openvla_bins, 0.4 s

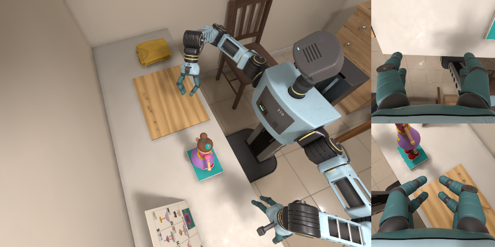R 10 -148 837, -9 88 46, -98 -16 11, 21, tips 19 -19 131, 19 19 131, -19 18 131, -19 -18 131. L 297 341 644, 2 46 89, -39 -82 43, 112, tips 19 66 131, 19 -66 131, -19 -66 131, -19 66 131. Base. Camera 945, -2 -46 -89

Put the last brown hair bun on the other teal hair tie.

120 89 190 129 145 162 66 128 126 128 128 130 128 128 131 128 128 125 128 128 128 128 128 128 128 255 128 128 128 128 128 128 128 128 128 128 128 128 128 128 128
